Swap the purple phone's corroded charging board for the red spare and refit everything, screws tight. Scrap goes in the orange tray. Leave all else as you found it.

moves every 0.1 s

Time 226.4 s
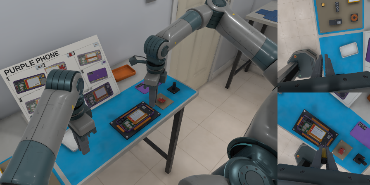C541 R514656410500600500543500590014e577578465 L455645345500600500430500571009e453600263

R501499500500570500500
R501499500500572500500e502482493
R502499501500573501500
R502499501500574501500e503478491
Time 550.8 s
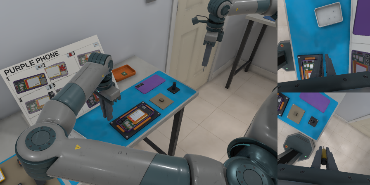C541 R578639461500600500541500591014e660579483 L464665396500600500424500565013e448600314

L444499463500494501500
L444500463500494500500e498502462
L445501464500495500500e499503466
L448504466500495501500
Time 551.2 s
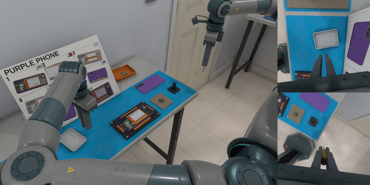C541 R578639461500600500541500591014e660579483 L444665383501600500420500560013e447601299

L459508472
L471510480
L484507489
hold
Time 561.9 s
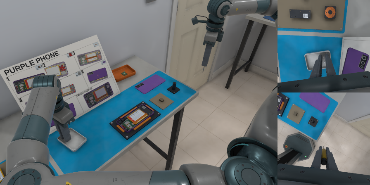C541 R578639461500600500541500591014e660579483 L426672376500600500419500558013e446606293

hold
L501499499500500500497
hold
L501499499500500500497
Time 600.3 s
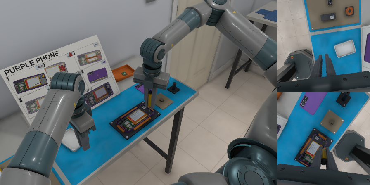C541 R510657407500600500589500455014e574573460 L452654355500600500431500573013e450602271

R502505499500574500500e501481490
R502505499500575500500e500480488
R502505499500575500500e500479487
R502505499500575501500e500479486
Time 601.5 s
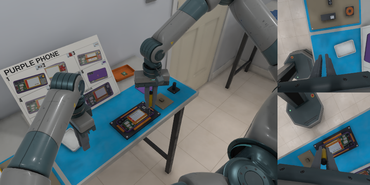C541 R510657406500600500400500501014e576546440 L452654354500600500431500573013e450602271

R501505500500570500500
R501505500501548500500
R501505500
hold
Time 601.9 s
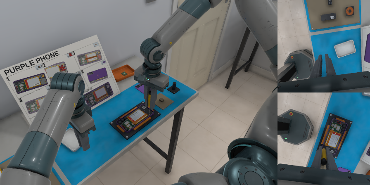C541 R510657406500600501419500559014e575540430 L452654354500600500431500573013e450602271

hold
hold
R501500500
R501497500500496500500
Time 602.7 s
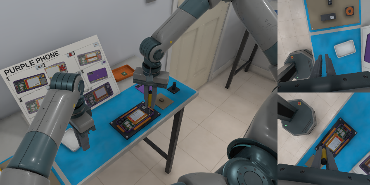C541 R510656406501600500401501517014e576544438 L452654354500600500431500573013e450601271

R501500500500427501500
R501500500500427501500
R502499500500427501500
R502499500500427500500
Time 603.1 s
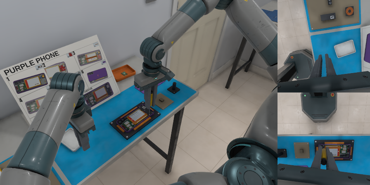C541 R510656406500600500425500434014e576554449 L452654354500600500431500573013e450601271

R502499501500427500500e497529520
R501500500500427500500
R501500500500426500500
R501500500500426500500e496527515
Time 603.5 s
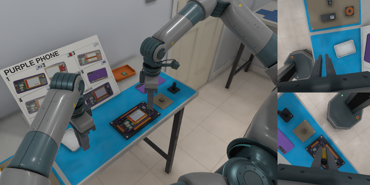C541 R510656406500600500504500400014e575564456 L452654354500600500431500573013e450602271

R502500501500426500500
R501499501500427500500
R501499500500427500500e496524510
R501499500500427499500
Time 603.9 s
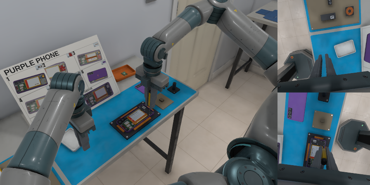C541 R510656407500600500580500440014e575572460 L452654355500600500431500573013e450601271

R501500500500428499500
R501500500500429500500e496521506
R501500500500429500500
R501499500500430500500
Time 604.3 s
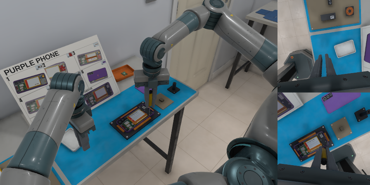C541 R510657407500600500597500523014e574579463 L452654355500600500431500573013e450602271

R501499499500430500500e496519504
R501500499500430500500
R501500500500430500500
R502500500500430500500e497514502
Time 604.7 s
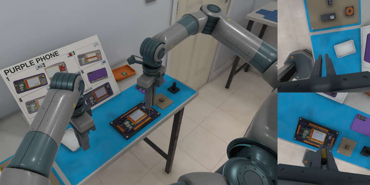C541 R510657406500600500547500588014e573586464 L452654354500600500431500573013e450602271

R502502500500445500500
R501505500501468500500
R501506500501502500500
R501505500500534500500
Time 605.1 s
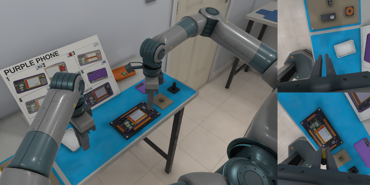C541 R510657406500600501504499600014e572588464 L452654354500600500431500573013e450602271

R501505500500557501500
R501505500500568501500e501491498
R501505500500571500500e502489498
R502505500500572500500e502487497
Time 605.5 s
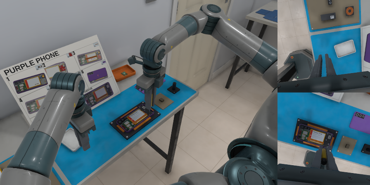C541 R510657406500600501569499572014e573584463 L452654355500600500431500573013e450602271

R502505500500572500500e502487497
R502505500500572501500e502486496
R502505500500571501500e502486496
R502505500500571500500e501486495
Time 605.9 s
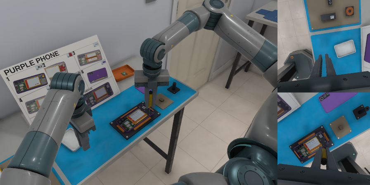C541 R510657407500600500600500495014e574578462 L452654354500600500431500573013e450602271

R502505500500572500500e500485493
R502505500500573500500e500484492
R502505500500574500500e501482491
R502505500500575500500e500481489
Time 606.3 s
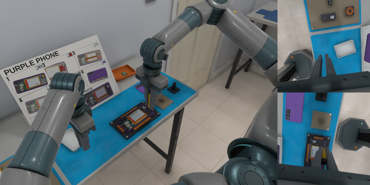C541 R510657407500600500561500421014e575572460 L452654354500600500431500573013e450602271

R502505499500575500500e500480488
R502505499501575500500e499479486
R501505499501575500500e499477484
R501505499500575500500e499478483
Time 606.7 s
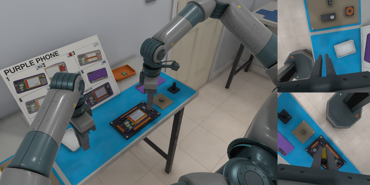C541 R510657406500600500477500403014e575563455 L452654354500600500431500573013e450602271

R501505500500575500500e499477481
R501505500500575500500e498477480
R501505500500576500500e498476477
R501505500501576500500e497475474
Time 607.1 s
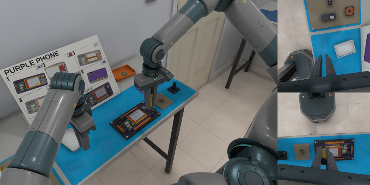C541 R510657406500600500410500457014e576554448 L452654355500600500431500573013e450602271

R501505500501575500500e497475471
R501505500501575500500e496475468
R501505500500570500500e496477468
R501505500500548500500e496485477
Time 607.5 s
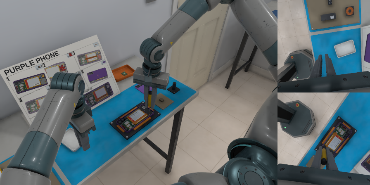C541 R510657406500600500410500543014e575545438 L452654354500600500431500573013e450602271

R501505500500525500500e496494488
hold
hold
hold
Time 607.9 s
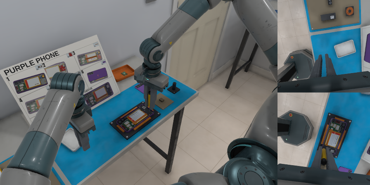C541 R510657406501600500420500561014e575542434 L452654354500600500431500573013e450602271

R502500500500500501500
R502497500500495501500
R502496500500474500500
R502496500500451500500
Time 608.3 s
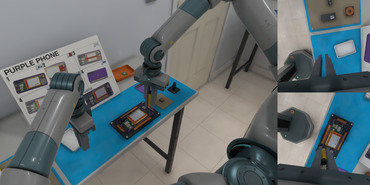C541 R510657406500600500411500546014e576543436 L452654354500600500431500573013e450602271

R502498500500434500500
R501499500500428500500
R501499500500427500500
R501499500500427500500
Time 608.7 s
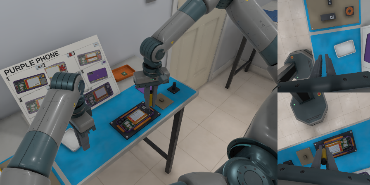C541 R510656406500600500407500463014e576552446 L452654355500600500431500573013e450601271

R502500500500427500500
R502500500500427500500
R501500500500427500500e497528518
R501499500499427500500
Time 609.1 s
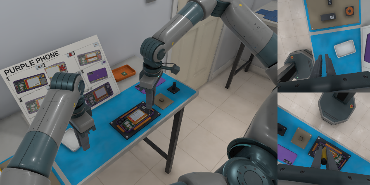C541 R510657406500600501470501404014e575562454 L452654355500600500431500573013e450602271

R501499500500426500500
R501500500500426500500e497526513
R501500501500426500500
R501500501500427499500
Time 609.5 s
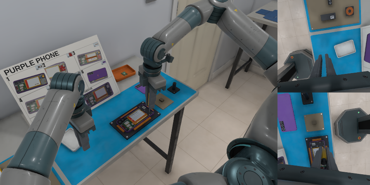C541 R510657406500600500556500417014e575571459 L452654354500600500431500573013e450602271

R501499500500428500500e496523509
R502499500500429500500
R502499500500430500500
R501500500500430499500e496519505
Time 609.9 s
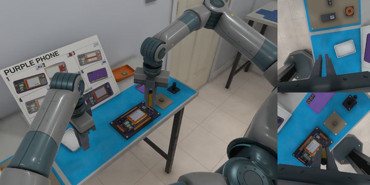C541 R511657407500600500599500489014e574578462 L452654355500600500431500573013e450601271

R501500500500430499500
R501500500500430500500
R501500499500430500500
R501499500500430500500e497516503
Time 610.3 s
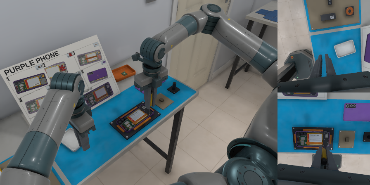C541 R510657406500600500574500567014e573585464 L452654355500600500431500573013e450602271

R501499500500430500500
R501499500500430500500
R501502500500442500500
R502506500500465500500
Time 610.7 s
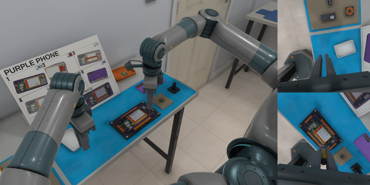C541 R510657407500600500506500600014e572590465 L452654354500600500431500573013e450602271

R502507499501498500500e499503500
R501505500501532500500e500495499
R501505500500556500500e501491498
R501505500500567500500e501491498
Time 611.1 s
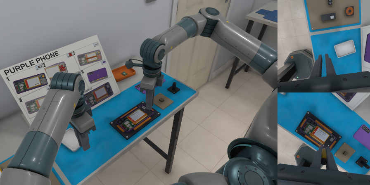C541 R510657406500600500541500591014e572588464 L452654354500600500431500573013e450602271

R502505500500571500500e502489498
R502505500500571501500
R502505500500572501500
R502505500500572501500
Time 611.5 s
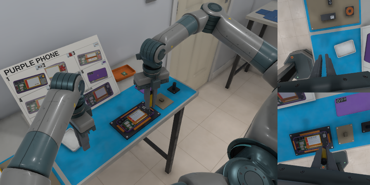C541 R510657407500600501596500529014e573584463 L452654354500600500431500573013e450602271

R502505500500572500500e501487496
R502505500500571500500e501485495
R502505500500571500500e501484494
R502505500500572501500e501485494
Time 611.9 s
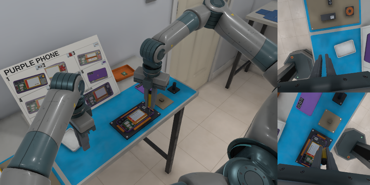C541 R510657407500600500585500447014e574578462 L452654354500600500431500573013e450602271

R502505500500572501500e501484493
R502505500500573500500e500484492
R501505500500574500500e500482490
R501505499500575500500e499480488
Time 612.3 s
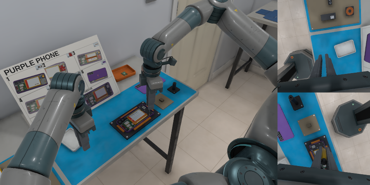C541 R510657406500600500514500401014e575571459 L452654354500600500431500573013e450602271

R501505499501575500500e499479486
R501505499501575500500e499478485
R501505500500575500500e499478484
R501505500500575500500
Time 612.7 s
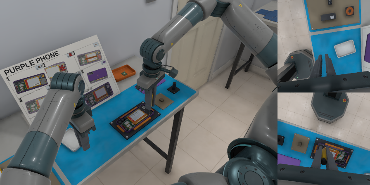C541 R510657406500600500432500427014e575562454 L452654354500600500431500573013e450602271

R501505500500575501500
R501505500501575500500
R501505500501575500500
R501505500501576500500
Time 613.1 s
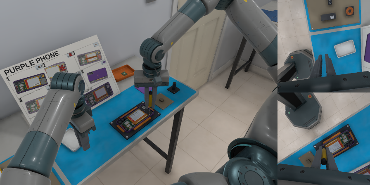C541 R510657406500600500400500507014e575553447 L452654354500600500431500573013e450602271

R501505500500573500500e497475470
R501505500500553500500
R502505500500529500500
hold
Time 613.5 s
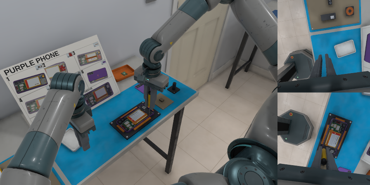C541 R510657406500600500420500560014e575546439 L452654354500600500431500573013e450602271

hold
hold
R502500500500500500500
R502497500500495500500
R502496500500474500500
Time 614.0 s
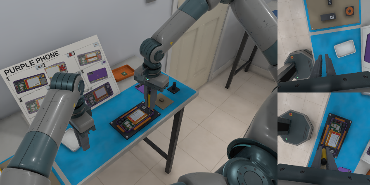C541 R510657406500600500418500557014e575545438 L452654355500600500431500573013e450602271

R502496500500451500500
R502497500500435500500
R502499500500429500500
R501500500499427500500
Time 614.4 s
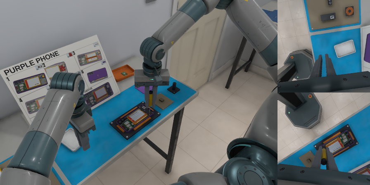C541 R510656406500600500401500485014e576552447 L452654355500600500431500573013e450602271

R501500500499426500500
R501500500500426500500
R502499500500427500500e497527517
R502499500500427500500
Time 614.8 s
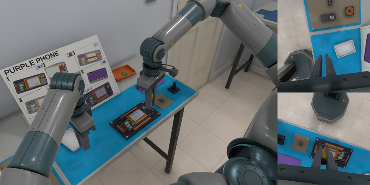C541 R510657406500600500450501413014e575563455 L452654355500600500431500573013e450602271

R502499500500427500500
R501500501500426500500e497526513
R501500501500426500500
R501500501500426500500
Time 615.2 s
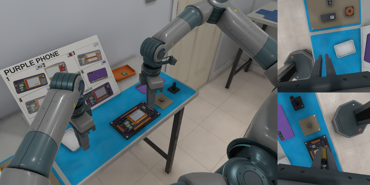C541 R510657407500600500536500407014e575571459 L452654355500600500431500573013e450602271

R501500500500427500500e497522509
R501500500500428500500
R501499500500429499500
R501499500500430499500
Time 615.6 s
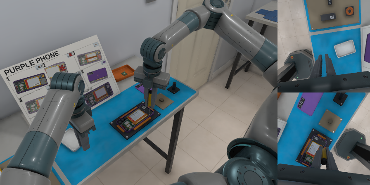C541 R510657407500600500595500468014e574579462 L452654355500600500431500573013e450602271

R501499500500430500500e496518504
R501500500500430500500
R501499500500430500500
R502500500500430500500
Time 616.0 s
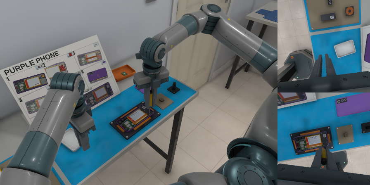C541 R510657407500600500587500550014e573585464 L452654355500600500431500573013e450602271

R501499499500430500500e497514502
R501500499500430500500
R501499499500430500500
R502502500500442500500
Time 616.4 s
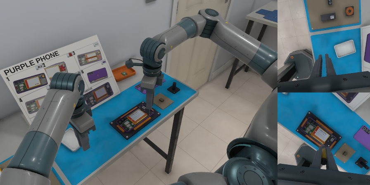C541 R510657406500600500520500598014e572590465 L452654354500600500431500573013e450602271

R502507500501465500500
R501508500
hold
R501507500
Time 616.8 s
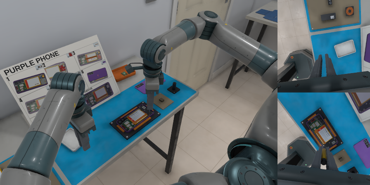C541 R510657406500600501499499600014e571592465 L452654354500600500431500573013e450602271

hold
R501507500499500500500
hold
hold
hold
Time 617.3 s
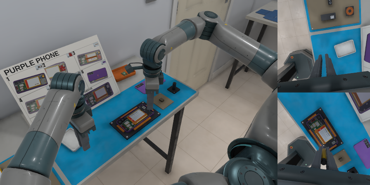C541 R510657406500600500499500600014e571592465 L452654354500600500431500573013e450602271

R501507500500524500500
R501507500500547500500e501496500
R501507500500564500500e502493500
R502507500500568501500e502490499
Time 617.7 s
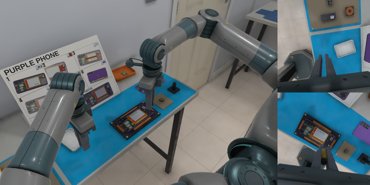C541 R510657406500600501549499587014e572590464 L452654354500600500431500573013e450602271

R502507500500570501500e502491499
R502507500500567501500e502491499
R501499500500481500500e498505500
R501499500500458499500
